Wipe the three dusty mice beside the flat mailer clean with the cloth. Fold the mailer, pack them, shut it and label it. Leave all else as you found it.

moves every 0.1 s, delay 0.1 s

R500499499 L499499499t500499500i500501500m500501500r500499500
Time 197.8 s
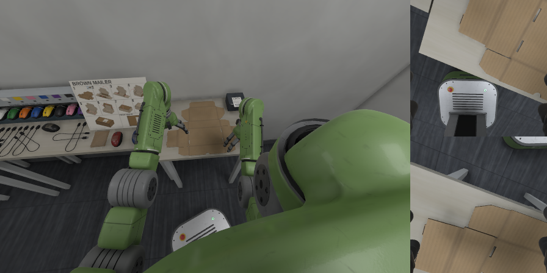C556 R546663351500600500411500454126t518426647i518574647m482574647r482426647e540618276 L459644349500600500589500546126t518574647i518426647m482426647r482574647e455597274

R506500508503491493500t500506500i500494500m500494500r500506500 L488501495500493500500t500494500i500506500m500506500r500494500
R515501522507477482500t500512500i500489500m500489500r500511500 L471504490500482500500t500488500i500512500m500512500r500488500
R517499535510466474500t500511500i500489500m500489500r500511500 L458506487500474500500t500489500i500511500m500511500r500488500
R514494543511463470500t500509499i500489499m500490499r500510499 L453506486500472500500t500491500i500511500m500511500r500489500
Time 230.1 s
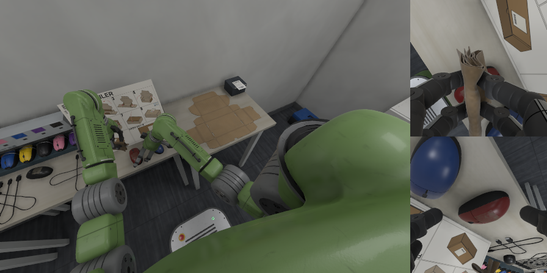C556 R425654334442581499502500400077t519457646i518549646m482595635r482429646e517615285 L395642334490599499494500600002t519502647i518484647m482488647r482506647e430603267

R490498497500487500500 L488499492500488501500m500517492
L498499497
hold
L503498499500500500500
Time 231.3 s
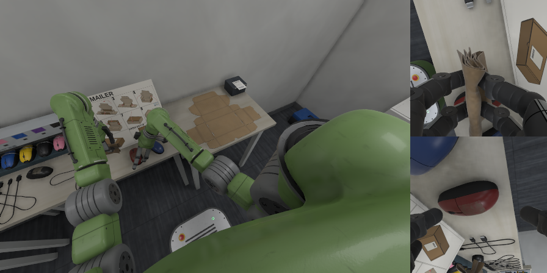C556 R420654333442581489519500402077t519457646i518549646m482595635r482429646e512613288 L389642331489599497478500598002t519502647i518484647m482488647r482506647e427603266

R497501498500500500500 B505533500
B506541500
R498499498 B508547500
B509553500
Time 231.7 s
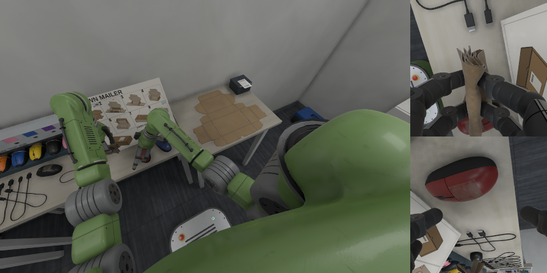C556 R421654333442581489519500402077t519457646i518549646m482595635r482429646e511613287 L389642331489599498478500598002t519502647i518484647m482488647r482506647e426603266

B510558499
B510562499
B511566500
B511568500
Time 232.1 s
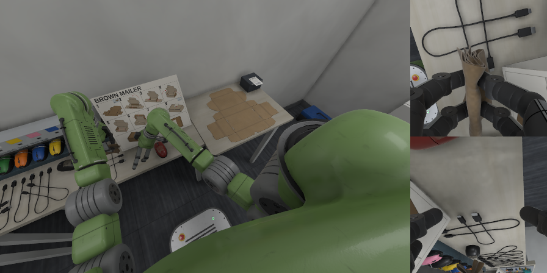C556 R421654333442581489519500402077t519457646i518549646m482595635r482429646e510613287 L390642331489599497478500598002t519502647i518484647m482488647r482506647e425603265

B511569500
B511568500
B511567500
B511565500
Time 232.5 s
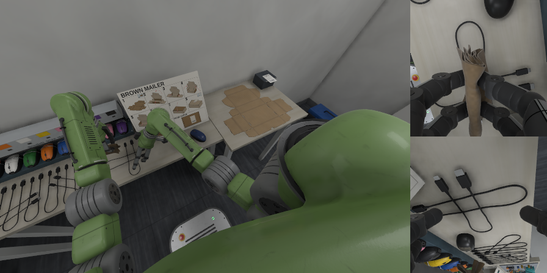C556 R421654333442581489519500402077t519457646i518549646m482595635r482429646e511613288 L390642331490599498478500598002t519502647i518484647m482488647r482506647e426603266

B510562499
B510557500
B509552500
B508546500
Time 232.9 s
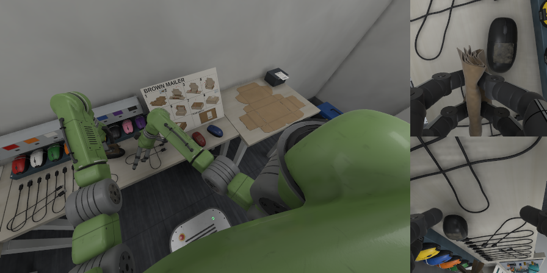C556 R421654333442581489519500402077t519457646i518549646m482595635r482429646e512613288 L390642331490599498478500598002t519502647i518484647m482488647r482506647e427603266

B506539499
B505531500
B503523500
B502514500
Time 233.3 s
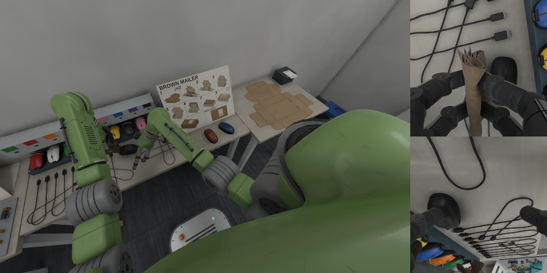C556 R422654333442581489519500402077t519457646i518549646m482595635r482429646e515613288 L391642331490599498478500598002t519502647i518484647m482488647r482506647e429603267

hold
hold
hold
R495504510499500506500 L503504504 B500501500
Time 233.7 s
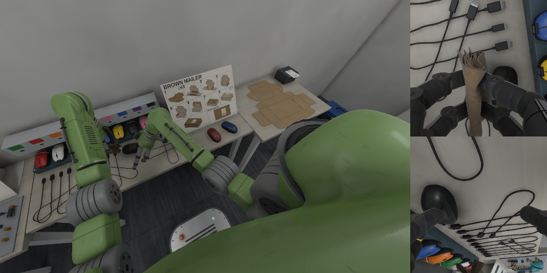C556 R421654333442581489519500402077t519457646i518549646m482595635r482429646e515613288 L390642331490599498478500598002t519502647i518484647m482488647r482506647e429603267

R486510520498500512500 L503510508
R482514526497499516500 L503513511
R482514526497499516500 L503512512
R485512523497500515500 L505512512
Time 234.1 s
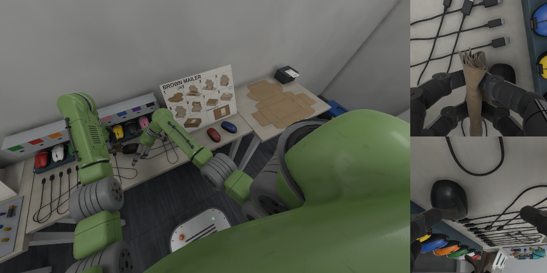C556 R415658341430570486520500402077t519457646i518549646m482595635r482429646e512617295 L391646335490599497478500598002t519502647i518484647m482488647r482506647e429605270

R486511518498501512500 L507511512501499500500
R486512512499501509500 L506511512
R486512507500500506500 L505511511
R486512502500500503500 L504512511
